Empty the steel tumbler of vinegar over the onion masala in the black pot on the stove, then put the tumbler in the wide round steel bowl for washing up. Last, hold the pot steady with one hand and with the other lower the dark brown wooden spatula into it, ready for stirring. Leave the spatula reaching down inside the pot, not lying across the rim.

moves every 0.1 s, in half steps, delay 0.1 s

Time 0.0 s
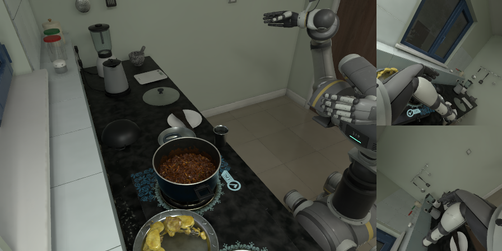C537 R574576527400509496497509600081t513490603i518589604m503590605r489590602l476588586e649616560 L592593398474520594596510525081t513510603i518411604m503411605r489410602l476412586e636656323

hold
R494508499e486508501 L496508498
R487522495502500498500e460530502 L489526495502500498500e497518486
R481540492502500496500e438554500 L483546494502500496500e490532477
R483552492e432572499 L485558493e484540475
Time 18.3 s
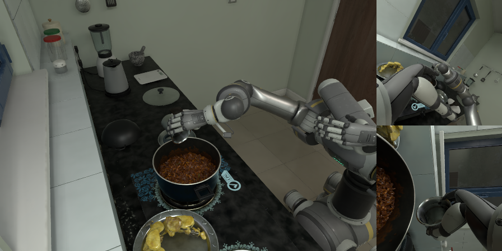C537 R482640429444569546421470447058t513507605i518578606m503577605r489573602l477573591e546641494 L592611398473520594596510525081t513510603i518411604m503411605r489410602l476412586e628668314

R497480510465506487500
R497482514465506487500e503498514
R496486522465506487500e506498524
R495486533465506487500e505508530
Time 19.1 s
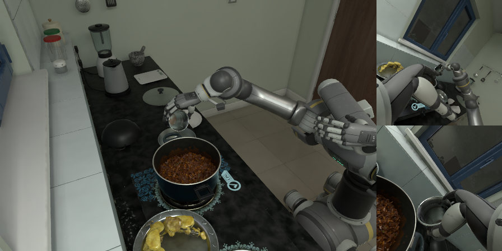C537 R481636439461592509411465470058t513507605i517578605m503577605r489572602l477573591e548644505 L592611398473520594596510525081t513510603i518411604m503411605r489410602l476412586e628668314

R491502571467506487500t500528495i500490501m501487499
R491504571467506487500t500525496i500492501m501488499
R491502571465506487500t500522497i500494501m500489499r501498500
R491502571465506487500
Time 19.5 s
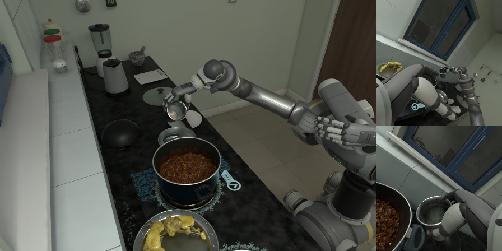C537 R479637454470595487407468483058t513507605i518578605m504577605r490573602l477573591e551649516 L592611398473520594596510525081t513510603i518411604m503411605r489410602l476412586e628668314

R491510569465506487500t500528496i500490501m500488499e525520548
R491524569465506487500t501532493i500488500m501486498r500497500
R492540567465506487500t501533493
R492558563467506487500i499488500
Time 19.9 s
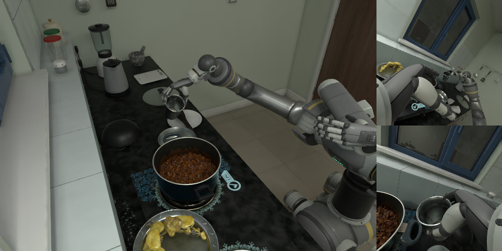C537 R477640470479589460403476496058t513507605i518578605m503577605r490573602l477573591e556655527 L592611398473520594596510525081t513510603i518411604m503411605r489410602l476412586e628668314

R494576559467506487500t501532494
R493590557465506487500t501530495i499489501
R491596557464506485500t501526496i500491501m500489499
R493598557465506487500t500523497i500493501r500498500
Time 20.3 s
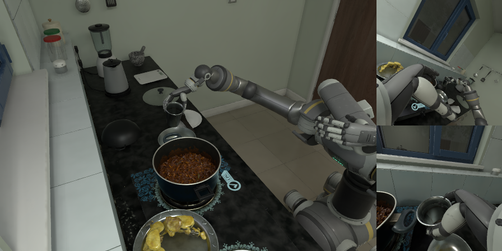C537 R475657482485578439401486506058t513507605i517578605m504577605r490573602l477573591e565664539 L592611398473520594596510525081t513510603i518411604m503411605r489410602l476412586e628668314

R495596553467506489500t500521497i500494500
R494594547471504489500t500522497
R496590537477504490500t501531494i500488501m500486499r501497500
R497588526485504493500
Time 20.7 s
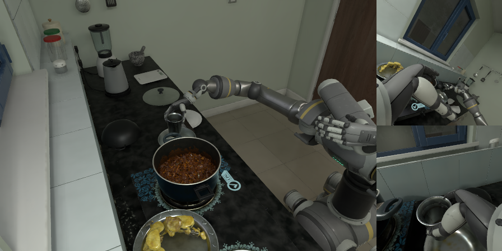C537 R474674491489564424401496511059t513507605i518578605m503577605r489573602l477573591e574669547 L592611398473520594596510525081t513510603i518411604m503411605r489410602l476412586e628668314

R499580514492502497500
R499574506t501532493m501486498
R500566502
R500558500
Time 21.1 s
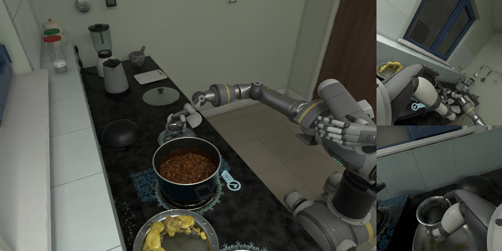C537 R474694495490559420401500513058t513507605i518578606m503577605r490573602l477573591e577671549 L592611398473520594596510525081t513510603i518411604m503411605r489410602l476412586e628668314

R500546500t501530494i499489500
R500536500t501527496i499490501m500487499r500497500
R500526500t500524496i499492500m500489499
R500516500t500520497i500494500m500490499r500498500
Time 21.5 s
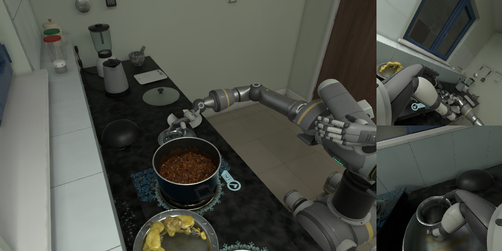C537 R474703495490559420401500513058t513507605i517578605m503577605r490573602l477573591e577673549 L592611398473520594596510525081t513510603i518411604m503411605r489410602l476412586e628668314

R500506500t500517498i500495500m501491499
Rm501490500
Ri500495501
Rt499519498m500489499
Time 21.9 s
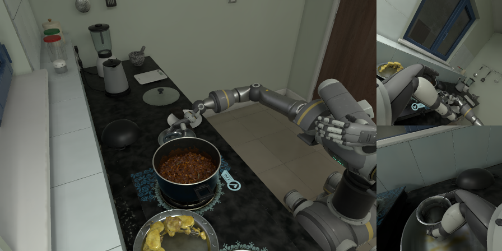C537 R474704495490559420401500513059t513507605i518579605m504577605r490573602l477573591e577673549 L592611398473520594596510525081t513510603i518411604m503411605r489410602l476412586e628668314

R500502500t499516499m500492500r500499500
Rt500505500i500498500m500498500
Rt500499500i500500499m500501500r500501500
Ri500501500l500501500
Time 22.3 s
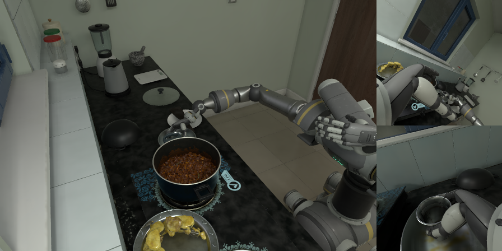C537 R474704494490559420401500513060t513506605i518579605m504577605r490573602l477573591e577673548 L592611398473520594596510525081t513510603i518411604m503411605r489410602l476412586e628668314

Rm500501500r500502500l500502500
Rt500499500i500501500m500501500
Rt500497500i500503500m500504500r500504500l500504499
Rt500492500i500506500m500507500r500508500l500507498
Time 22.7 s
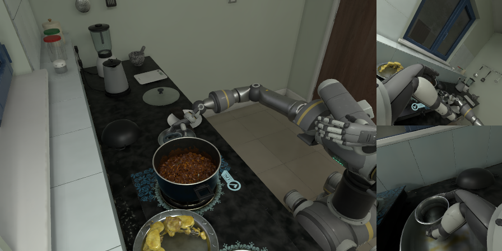C537 R474705494490559420401500513063t514505605i518580605m504579605r490575602l477575591e577674548 L592611398473520594596510525081t513510603i518411604m503411605r489410602l476412586e628668314

Rt499489500i499506500m500509500r500511500l500510496
Rt499488499i499505499m500507500l500510495
Rr500507500
Rt500496499r500505500
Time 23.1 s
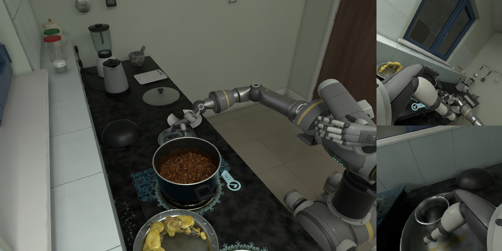C537 R474705494490559420401500513081t513492604i517588605m504588605r490586602l477586587e577674548 L592611398473520594596510525081t513510603i518411604m503411605r489410602l476412586e628668314

Rl499502499
hold
hold
hold
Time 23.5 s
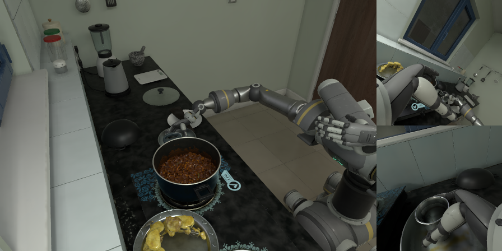C537 R474705495490559420401500513081t513489603i517589604m504589605r489590602l476587586e577674548 L592611398473520594596510525081t513510603i518411604m503411605r489410602l476412586e628668314

hold
hold
hold
hold
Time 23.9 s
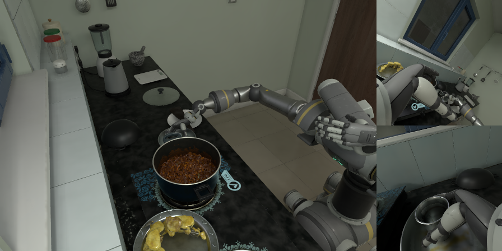C537 R474705495490559420401500513081t513489603i517589604m504589605r489590602l476588586e577674548 L592611398473520594596510525081t513510603i518411604m503411605r489410602l476412586e628668314

hold
hold
hold
hold
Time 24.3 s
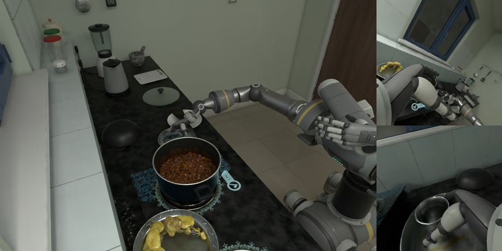C537 R474705495490559420401500513081t513489603i517589604m504589605r489590602l476588586e577674548 L592611398473520594596510525081t513510603i518411604m503411605r489410602l476412586e628668314

hold
hold
hold
hold
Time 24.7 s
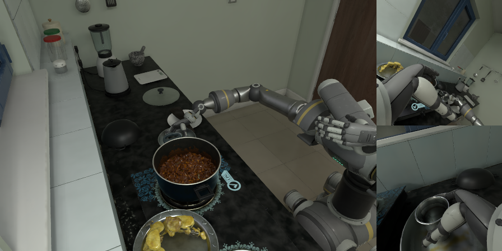C537 R474705495490559420401500513081t513489603i517589604m504589605r489590602l476588586e577674548 L592611398473520594596510525081t513510603i518411604m503411605r489410602l476412586e628668314

hold
hold
hold
hold
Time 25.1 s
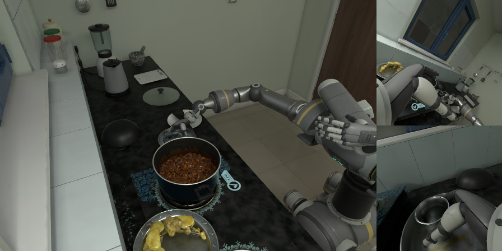C537 R474705495490559420401500513081t513489603i517589604m504589605r489590602l476588586e577674548 L592611398473520594596510525081t513510603i518411604m503411605r489410602l476412586e628668314

R503488506
R503474514
R504456522
R504446526
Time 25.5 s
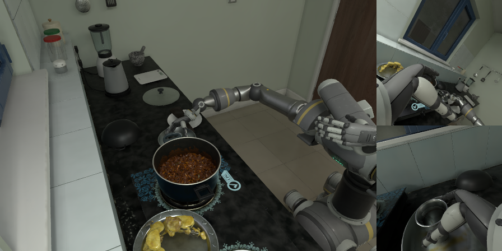C537 R474702496490559420401500513081t513489603i517589604m504589605r489590602l476588586e577673549 L592611398473520594596510525081t513510603i518411604m503411605r489410602l476412586e628668314

R505436530
R505432536504498500500
R506438544510494501500
R507452552514488503500
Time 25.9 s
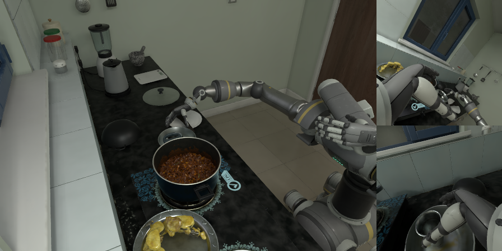C537 R475687504490561421401500512081t513489603i517589604m504589605r490590602l476588586e579670550 L592611398473520594596510525081t513510603i518411604m503411605r489410602l476412586e628668314

R508472562520484502500
R509486567526482503500
R509492569528482503500
R509496571528480503500e483492490
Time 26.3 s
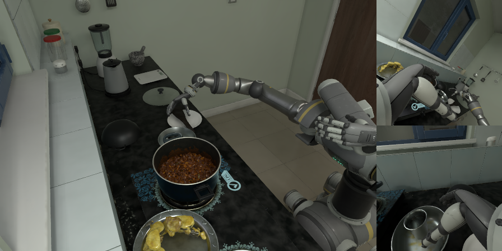C537 R477682517497573431400496500081t513489603i517589604m504589605r490590602l476588586e578669550 L592611398473520594596510525081t513510603i518411604m503411605r489410602l476412586e628668314

R509502569528480503500
R511508569531480505500
R510522563530480503500
R508530558530480503500
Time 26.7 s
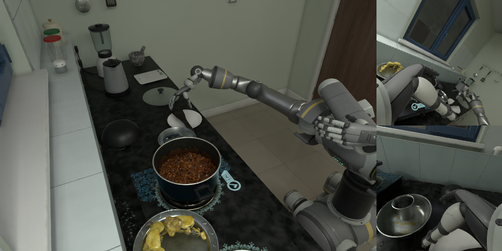C537 R479683531503584446401495486081t513489603i517589604m504589605r490590602l476588586e574668547 L592611398473520594596510525081t513510603i518411604m503411605r489410602l476412586e628668314

R507542552530480503500
R507548550529482505500
R506550546527482505500
R506548540526484503500
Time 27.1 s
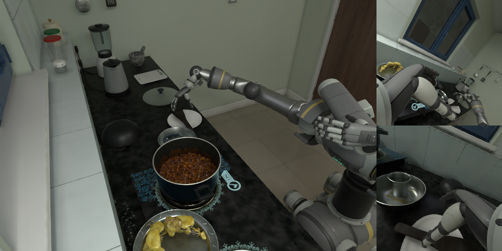C537 R481693545507595469405496469081t513489603i517589604m504589605r490590602l476588586e572669545 L592611398473520594596510525081t513510603i518411604m503411605r489410602l476412586e628668314

R505540532522486502500
R504530526516490500500
R501518514508494501500
hold
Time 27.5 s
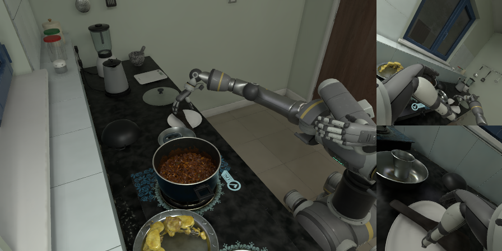C537 R482701552507598483408500460081t513489603i517589604m504589605r490590602l476588586e571670544 L592611398473520594596510525081t513510603i518411604m503411605r489410602l476412586e628668314

hold
hold
hold
hold
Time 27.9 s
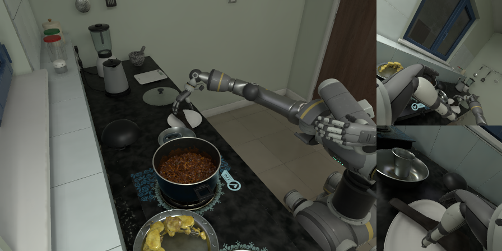C537 R482701552507598483409500459081t513489603i517589604m504589605r490590602l476588586e571670544 L592611398473520594596510525081t513510603i518411604m503411605r489410602l476412586e628668314

hold
hold
hold
hold
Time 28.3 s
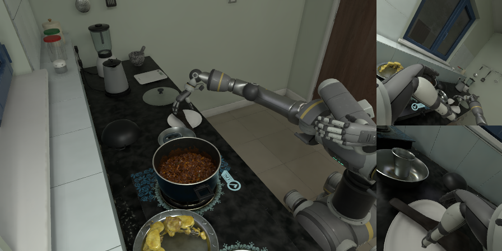C537 R482701552507598483409500460081t513489603i517589604m504589605r490590602l476588586e571670544 L592611398473520594596510525081t513510603i518411604m503411605r489410602l476412586e628668314

hold
hold
hold
hold
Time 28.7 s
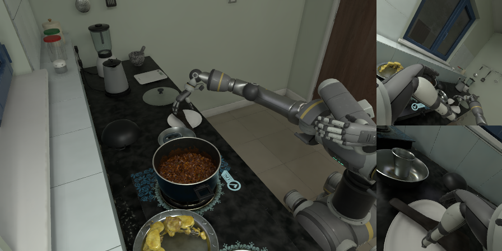C537 R482701552507598483409500460081t513489603i517589604m504589605r490590602l476588586e571670544 L592611398473520594596510525081t513510603i518411604m503411605r489410602l476412586e628668314

hold
hold
hold
hold
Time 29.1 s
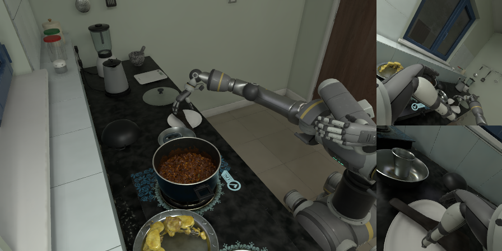C537 R482701552507598483409500460081t513489603i517589604m504589605r490590602l476588586e571670544 L592611398473520594596510525081t513510603i518411604m503411605r489410602l476412586e628668314

hold
hold
hold
hold
